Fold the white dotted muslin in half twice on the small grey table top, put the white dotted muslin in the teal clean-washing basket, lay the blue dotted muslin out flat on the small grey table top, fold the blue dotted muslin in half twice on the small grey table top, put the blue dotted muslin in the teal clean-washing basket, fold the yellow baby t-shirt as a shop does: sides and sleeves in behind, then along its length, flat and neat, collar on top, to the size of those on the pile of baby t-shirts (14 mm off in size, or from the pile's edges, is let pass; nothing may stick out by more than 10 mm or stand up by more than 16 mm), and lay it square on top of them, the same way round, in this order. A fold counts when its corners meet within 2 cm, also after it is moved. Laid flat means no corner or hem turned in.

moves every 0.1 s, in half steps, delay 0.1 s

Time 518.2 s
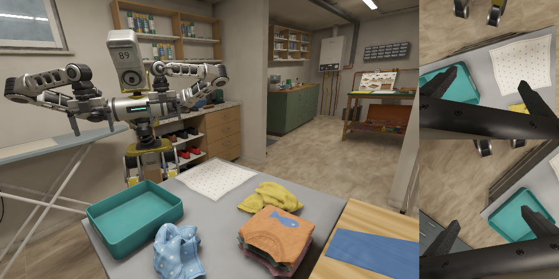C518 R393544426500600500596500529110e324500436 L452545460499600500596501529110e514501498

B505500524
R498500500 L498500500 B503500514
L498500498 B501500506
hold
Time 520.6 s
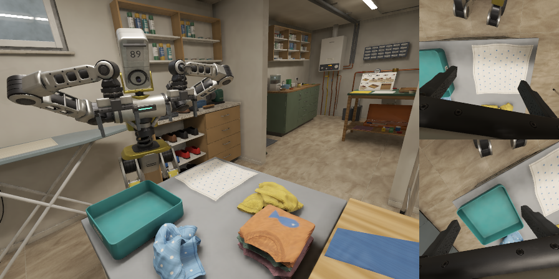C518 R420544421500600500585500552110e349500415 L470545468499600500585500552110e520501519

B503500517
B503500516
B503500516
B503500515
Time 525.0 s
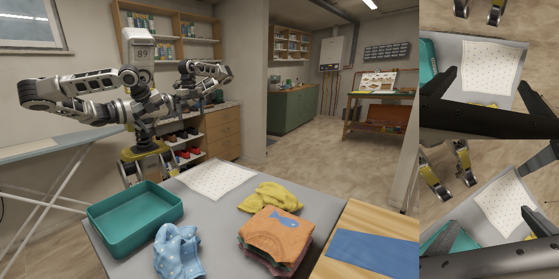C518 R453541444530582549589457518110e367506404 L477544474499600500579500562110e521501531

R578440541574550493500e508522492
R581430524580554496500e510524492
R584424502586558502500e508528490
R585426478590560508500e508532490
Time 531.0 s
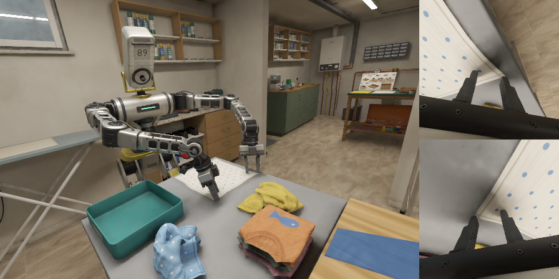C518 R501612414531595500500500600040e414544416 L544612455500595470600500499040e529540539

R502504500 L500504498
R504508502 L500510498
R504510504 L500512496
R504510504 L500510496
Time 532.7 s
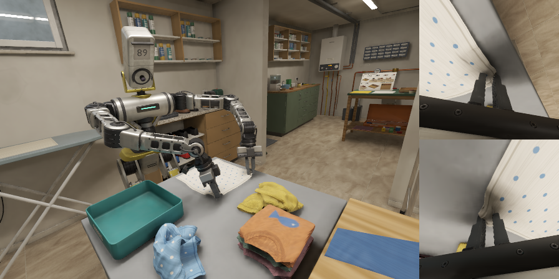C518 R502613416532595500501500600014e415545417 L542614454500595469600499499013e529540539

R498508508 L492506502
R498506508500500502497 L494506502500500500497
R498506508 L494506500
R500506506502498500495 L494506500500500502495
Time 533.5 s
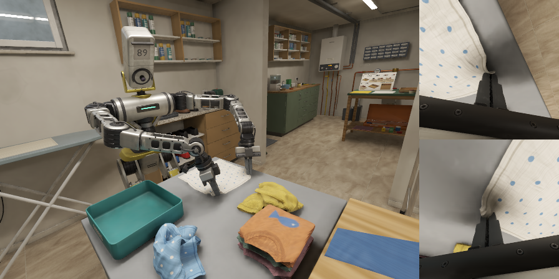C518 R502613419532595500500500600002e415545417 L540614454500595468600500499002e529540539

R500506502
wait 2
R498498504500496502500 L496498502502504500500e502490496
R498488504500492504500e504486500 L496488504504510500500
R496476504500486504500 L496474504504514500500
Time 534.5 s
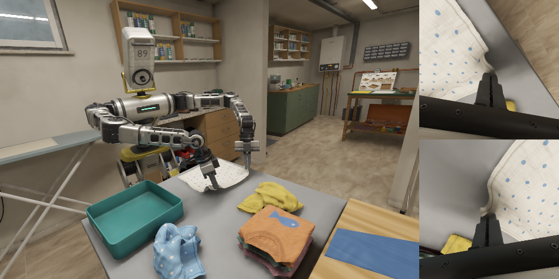C518 R500605421527596504484500599002e414540416 L538605456496596473598499482002e529536540

R483468515496478504500 L483468517504522498500
R479470519496480504500 L481472521504520498500
R477472521496480504500 L479474523504520496500
R477476521496480504500 L477476523504520496500
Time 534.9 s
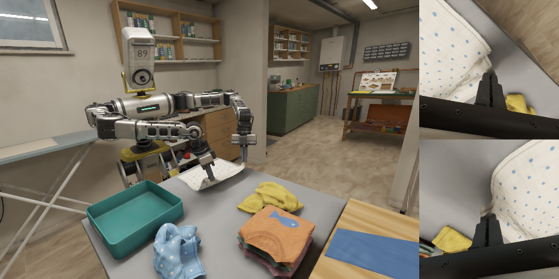C518 R496598425524597505469502595002e412536414 L534599461494597477594497467002e529533544

R475478523496480504500 L477476523504520496500
R475480523494480502500e488476491 L477480525504520496500e498496508
R473482523494482502500 L477482527504518494500e497488524
R471484525494482502500 L475486527502518494500
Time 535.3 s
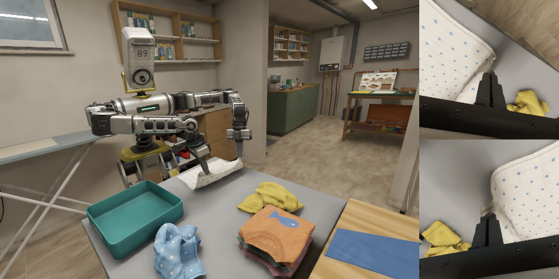C518 R491594430521598504455506589002e409531412 L529594466495598480588495454002e529531548

R471488527494480502500 L473488527502520494500
R473490527494480502500 L473490527502520494500
R471492527494480502500 L473490527500520494500
R471494525494480500500 L473494529500520492500
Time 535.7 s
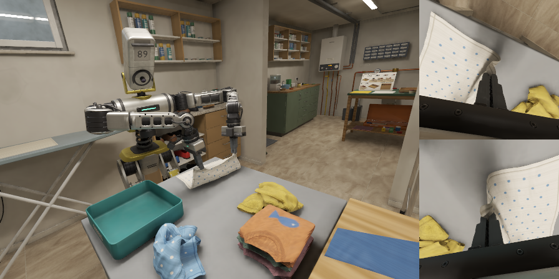C518 R484592436519598503443509581002e406529410 L523592472497598481580491441002e528531554

R471498525492480500500e490486494 L473498529500518492500
R471502527492480500500e492484496 L473502529500518492500
R471504527492482498500 L473504529500520492500
R471506525492482498500 L473506527500520492500
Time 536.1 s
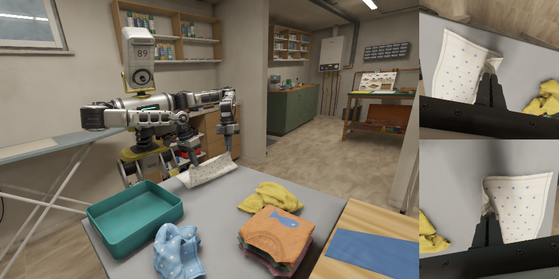C518 R478592442520598500431514571002e404526409 L517592479501598480569485429002e527531560

R471506525492480498500 L475506527498520492500
R471510525492480498500 L475510527498520492500
R473512525492480496500 L475512527498518492500
R475514525492482496500 L475516525498518492500
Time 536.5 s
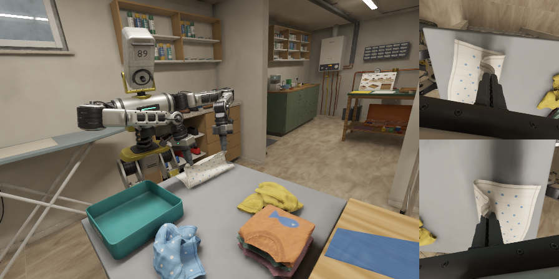C518 R472593447522597497422519560002e402526408 L512593484503598478559481421002e525532566

R475518523492482496500 L477518525496520492500
R475520523492480494500 L479520525494520492500
R475522521492480494500 L479522523494520492500
R477524521492480494500 L479524521494520490500
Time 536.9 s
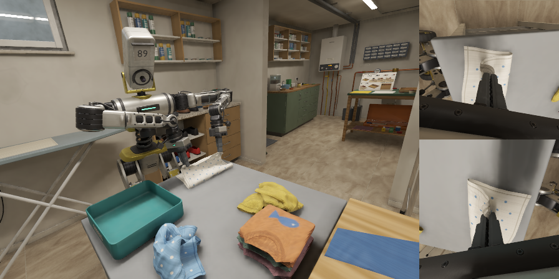C518 R467598453527596494415527545002e402527408 L506598490506596473543473414002e523534572

R479526519492480492500e500502500 L481526521494520490500
R483528517490478490500 L485528519492520490500
R485530513490478490500 L487532517490522490500
R486534511492478490500 L489532513490522490500
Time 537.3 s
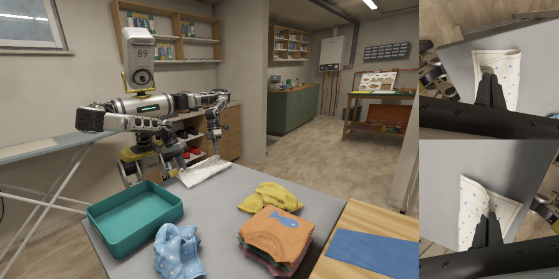C518 R463605456535593492411536529002e402528407 L503605494508593465527464411002e520536579

R490532508492478490500 L490530508490522492500
R494526504494482490500 L494526504492518494500
R496520504496486492500 L500522504494514494500
R498512500 L500512502
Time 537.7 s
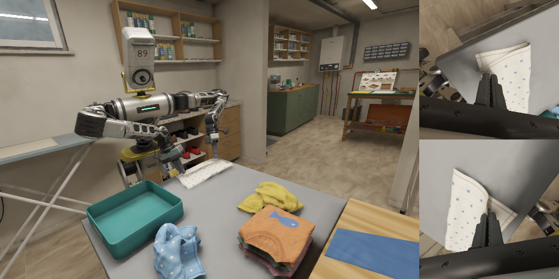C518 R462610457541591493411542517002e400532407 L502610495507591459515459410002e517536582

L500504500498502500500
hold
hold
R502494498500502502500 L504494498502498500500
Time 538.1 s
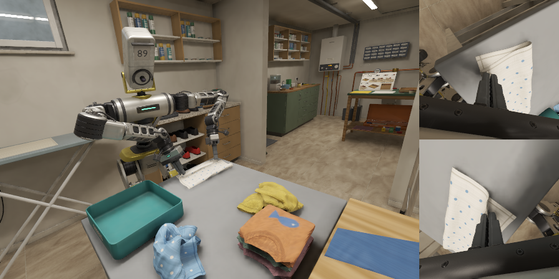C518 R462610457541591493411542517002e400533407 L502610495507591458515458411002e517536583

R504488496500506502500 L508488494504498500500
R508484494500510504500 L512482489504496500500
R510480492500512506500 L513480487506494500500
R510478490500514508500 L517478483506494502500
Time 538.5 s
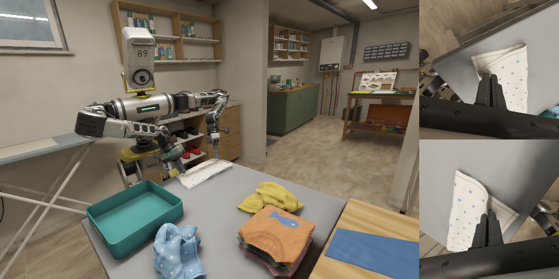C518 R463607456538592491411539523002e402530407 L504607493508592462518461410002e519536580

R510476490502514508500 L519478483508494502500
R511478487502514508500 L519478483508494502500
R511478487502514506500 L519478481508494500500
R511480487500514506500 L519480481506494500500
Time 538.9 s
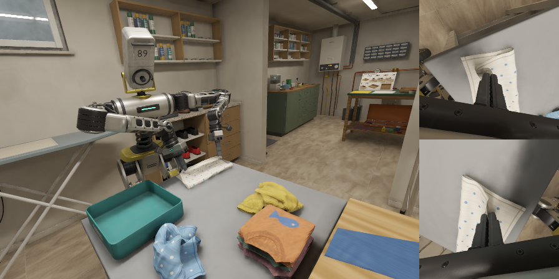C518 R466602453532594489412534533002e403527408 L508602489508594467522466409002e522535575

R511482487502514506500 L521482481506494502500
R513484485502516508500 L521482481506494502500
R513484485502516508500 L521484479508494502500
R513484485502514506500e506498504 L523486479508494502500e513486467
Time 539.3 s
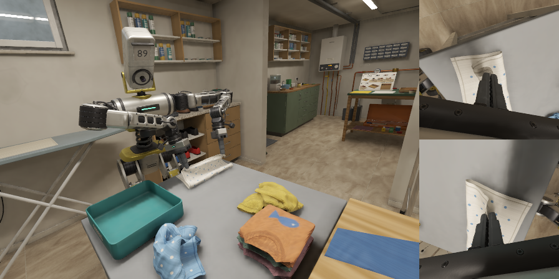C518 R468598451526596487415529543002e405525409 L512598484508596472527471408002e524534569

R513486483502514506500e504488504 L523486477506494502500
R513488483504516506500e506490506 L523486477506494502500
R515488483504516506500e506492506 L523488479506492502500
R515488483502516506500 L523488479506492502500
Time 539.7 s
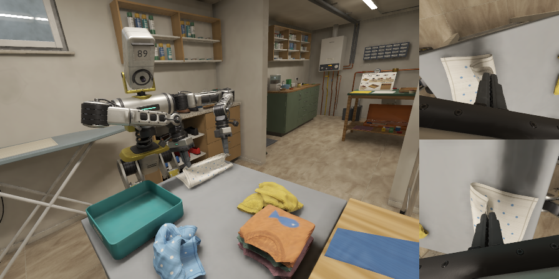C518 R472595447520597487419524554002e406523410 L518595479508597477533476409002e527532562

R511488485502514504500 L521490479506494500500
R508494492 L515496487504498500500
R502504498 L508502496500502500500
R492514508496496498500 L498512508496508498500
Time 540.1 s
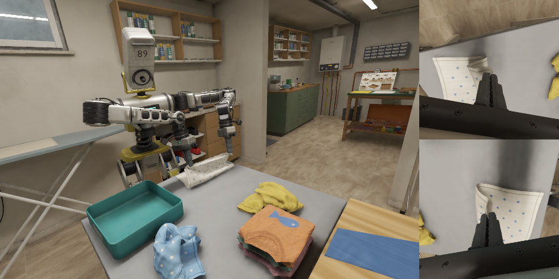C518 R473594445519597488422522558002e407523411 L520594476507597479533478408002e528532558

R487520515496490494500 L491520518494512496500
R483522519496486494500 L485524523492514496500
R483524519496486494500 L485524523492516498500
R483526521494486492500 L485524523492516498500
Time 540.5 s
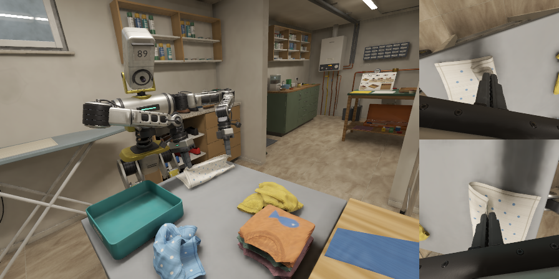C518 R470599450525596486418529549002e406525410 L517599480506596472522471407002e526534565

R483526521494486492500 L485524521492514496500
R483524519496486492500 L485526521492514496500
R485526519496486492500 L487526521492514498500
R485526519496486492500 L487526521492514498500
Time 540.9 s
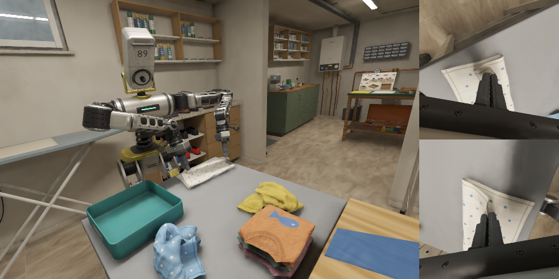C518 R468604453531594485416534541002e406528410 L515604484505594466514466407002e523535572

R483526519496486492500 L487526521492514498500
R485526519498486492500 L487526521492512498500
R487526517498488494500 L489524519492512498500
R489520513498490494500 L491520514492510498500
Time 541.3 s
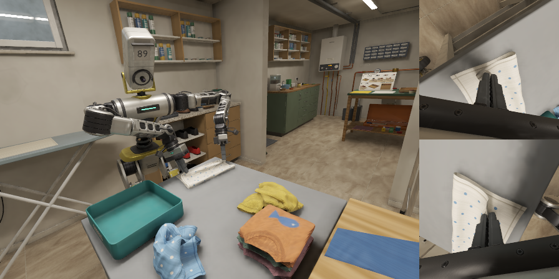C518 R465609457538592487414540532002e406531410 L512609488502592460505460408002e520537577

R488516511498492496500 L492514510494508500500
R492508506 L494508506
hold
hold
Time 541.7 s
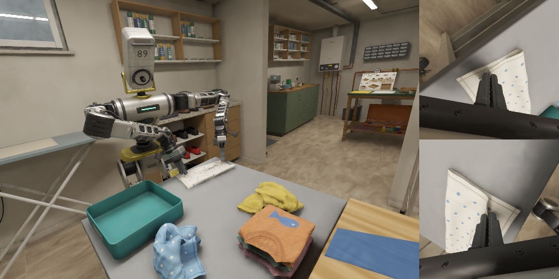C518 R464611458540591487414542529002e406533410 L511611489501591458502458409002e519537579

hold
R496502504 L500500510
R492500506500498498510 L501500516500500498510
R490498506 L501500516
R490496504500500500511 L498496510500500500512
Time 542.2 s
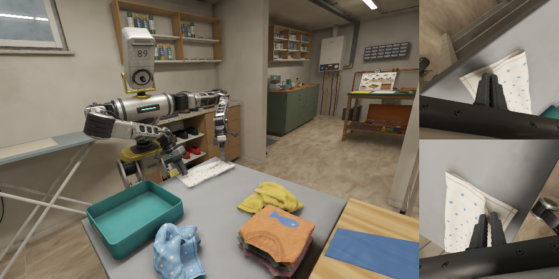C518 R463611459541590487414543529012e406533409 L511611491501591458502458409012e518536582

R492496504 L498494508
R492494504500500500512 L498494508500500500512
R492492504 L498494508
R490492502500500500512 L500492510500500500512
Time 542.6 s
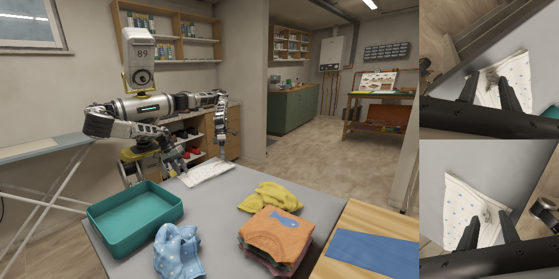C518 R461610460540591487414542529035e405533409 L511610493501591458502458409036e516536584

R486494503 L501492514
R484494505500500500512e500490502 L499492516500500500511
R480492507 L499492520
R476488507 L499490524
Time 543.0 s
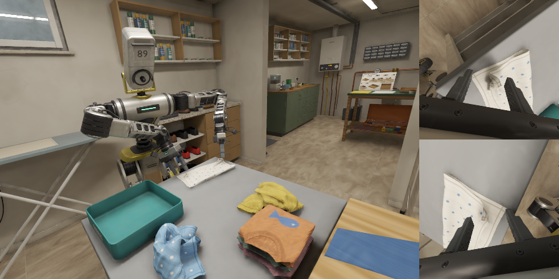C518 R458608461541590487414543529059e405531409 L511608496501591458502458409059e513536588

R476482507500502502500 L499482524502498500500
R480474507502504506500 L499474522504496502500
R486468505502508508500 L501470516508492502500
R490468504504510510500 L501468512512490501500
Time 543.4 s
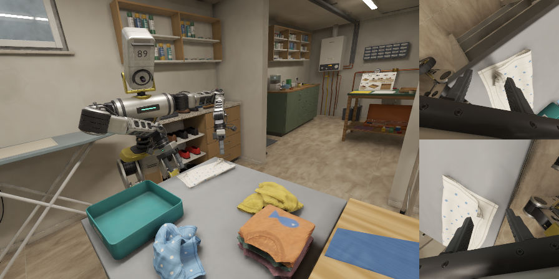C518 R454603462538592487414540531059e403527408 L511604501502592460505460409059e509535593

R492466502505512512500 L500466508512488501500
R494466502505512512500 L500464506512488501500
R496466502504512510500 L500466504512488501500
R496468502504510510500 L500468504510490502500
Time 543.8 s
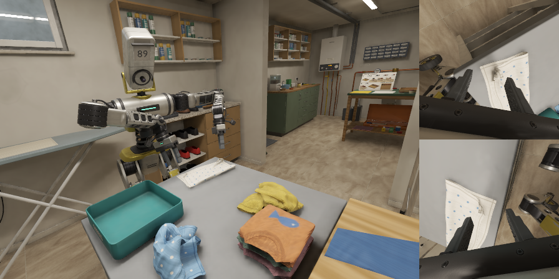C518 R452596463529595487414532540059e403522409 L511596503504595469513468406059e511535591

R496474500504508508500 L498476504508492502500
R496482500502506506500 L498482502508494500500
R498490500500504504500 L500490500504496500500
R500496500500502502500
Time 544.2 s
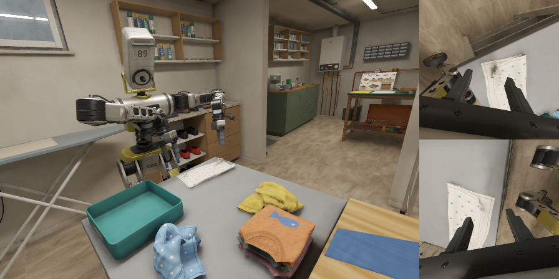C518 R451591463523596488415526546059e403520409 L511591503505597475518474405059e513534589

hold
L500500500
R502502500
R506506500500494502500 L498504494504504500500
R512510499502488506500 L497508486506508500500
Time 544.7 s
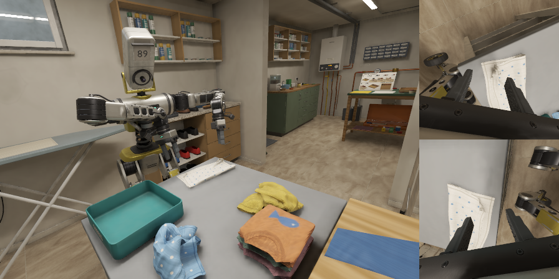C518 R451591463523597488415526546059e403520410 L511591503505597475519474405059e513534588

R520514497502482510500 L497514480510510502500
R524516497503476512500 L495518476512514501500
R524518497503474514500 L493518472514516499500
R526520497505474514500e510508504 L493518470514516499500e535494438
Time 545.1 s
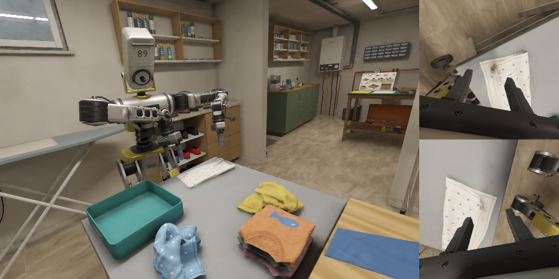C518 R456594462517598493407518533059e405523410 L510594499503598482510482402059e520535578

R526520497505472514500e516512507 L493520472514516501500
R526520497503472514500 L495520472514518501500
R526524497503472514500 L493524472514518501500
R526528497503474512500 L493528472514516501500
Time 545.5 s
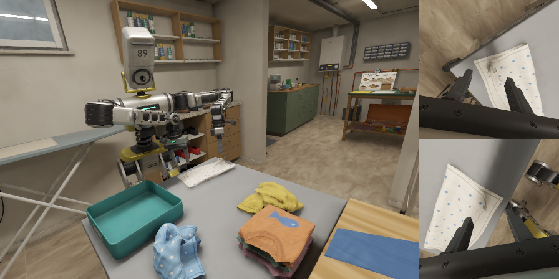C518 R461599462507600498401507513059e410526413 L508599493501600493497493400059e526533564

R520534497502478510500 L495534478510512500500
R512540497502484506500 L495540486508508500500
R504542500500492504500 L498544496504504500500
R498542500 L500542502500502500500
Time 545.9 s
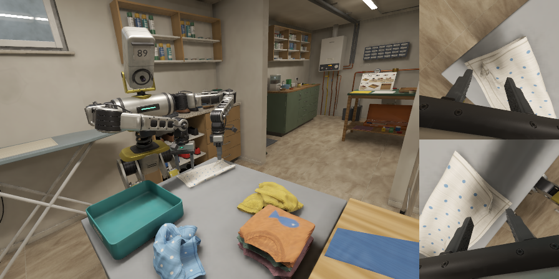C518 R465606461500600501400500499059e413532415 L507606489500600500489500401059e528535555

R492534500 L500532508
R488524501 L501522512
R484512499 L503512516
R480506499 L503506522
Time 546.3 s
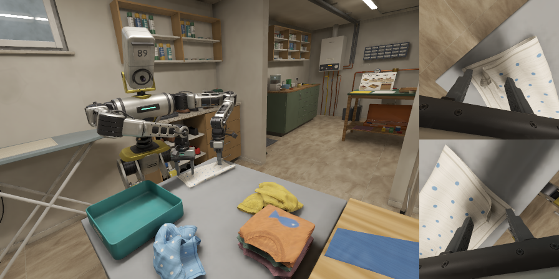C518 R463613461500600500400500499059e413535414 L507613490500600500489500401059e528537557

R478502499 L503502522
R478500499 L501500522
R478500499 L501500522
R478500499e492492492 L503502524
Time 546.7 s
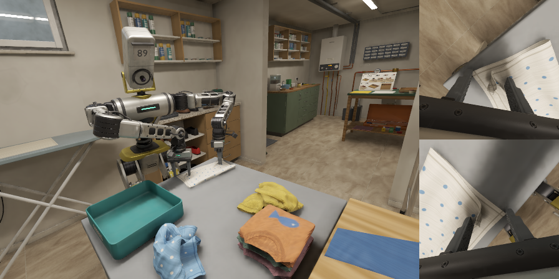C518 R458613461500600500400500499059e410535412 L508613495500600500489500401059e527537562

R478500499 L503502524
R478500501 L503500522
R478500499 L503498522
R478500499 L501500522
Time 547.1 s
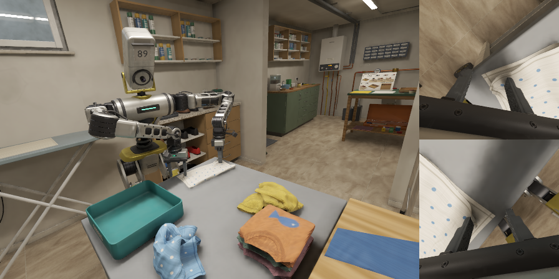C518 R454613461500600500400500499059e408534411 L508613500500600500489500401059e525537568

R478500501 L503502522
R480500499 L503500522
R478500499 L501500524
R478500499 L501500524
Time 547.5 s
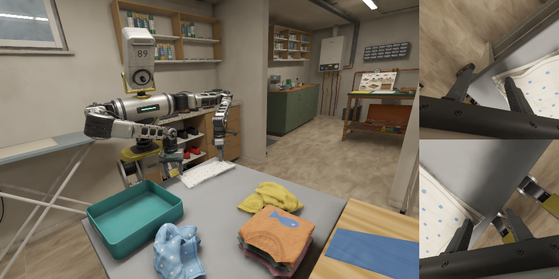C518 R449613461500600500400500499059e405533409 L509613505500600500489500401059e523537573

R478500499 L503500522
R478500499 L503498520
R482494501 L503492518
R486486501 L503486516
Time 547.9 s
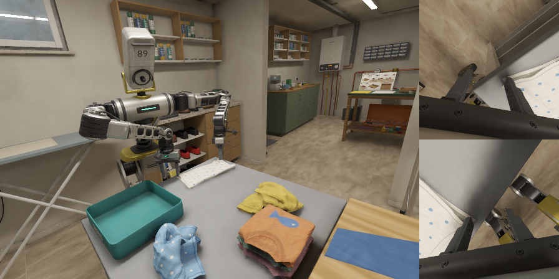C518 R444613461500600500400500499059e402533408 L509613510500600500489500401059e520536578

R490480500 L501482512
R492478500 L500480508
R494478498 L500478506
R494478498 L500478504
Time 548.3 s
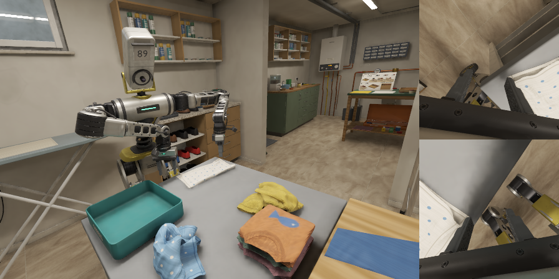C518 R442609461500600500400500499059e400530407 L510609512500600500489500401059e518536581

R496478500 L500478504
R496478500 L500478504
R496480500 L500478504
R498480500 L500480502
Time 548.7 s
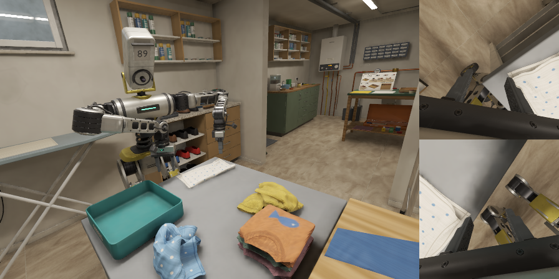C518 R441604461500600500400500499059e399527406 L510604513500600500489500401059e517535583

R500484500 L502484502
R500488500e498486500 L502488500
L500494500
R500498500
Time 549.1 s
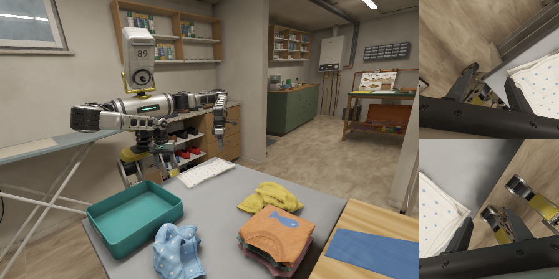C518 R441601461500600500400500499059e399525406 L510601513500600500489500401059e516535584

hold
L500500500
B500500501
B500500510
B500500525
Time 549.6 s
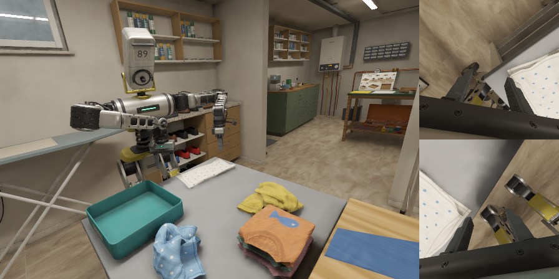C518 R441601461500600500400500498059e400525406 L510601514500600500490500401059e516535585

L500500502 B500500543
B500500556
L500500502 B500500563
R500500502 B500500564
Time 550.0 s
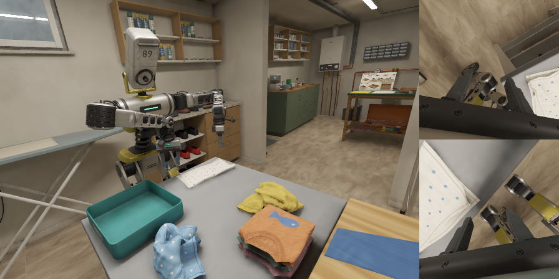C518 R450601468500600500402500483059e417525407 L509601531500600500505500400059e504535602

B500500559
B500500548
B500500532
R500500498 B500500515
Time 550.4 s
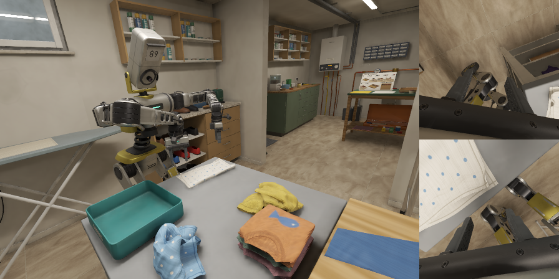C518 R456601475500600500405500468059e433525410 L506601546500600500520500402059e490535616

L500500498
hold
hold
hold
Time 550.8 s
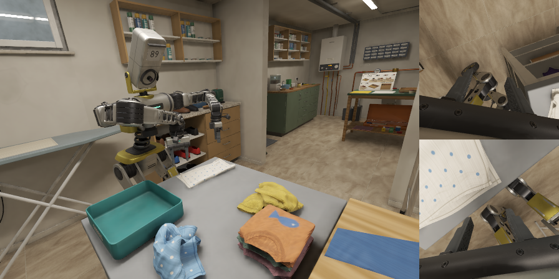C518 R457601475500600500405500468059e433525410 L506601546500600500520500402059e490535616

R502498500500508500500 L504498490500502500500
R502496498502516500500 L507494476500506502500
R504492496502526500500 L510490464500510502500
R506490496502532500497 L514490457500512502497
